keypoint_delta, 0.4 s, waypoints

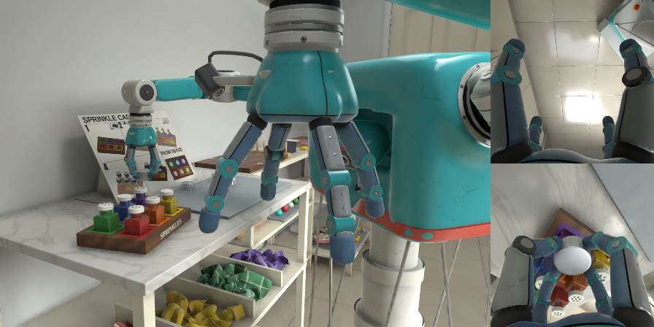R -274 213 990, 0 100 1, 91 0 -41, 35, tips 0 -24 122, 25 0 122, 0 25 122, -24 0 123. L 44 95 297, 0 100 0, -27 0 96, 126, tips 0 73 123, 73 0 123, 0 -73 123, -73 0 123. Base. Camera 335, 0 18 98, 100 -1 0

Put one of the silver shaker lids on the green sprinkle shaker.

R478501393510500477489500522t500517492i476500488m500475488r525500487 L500500500 B500500500
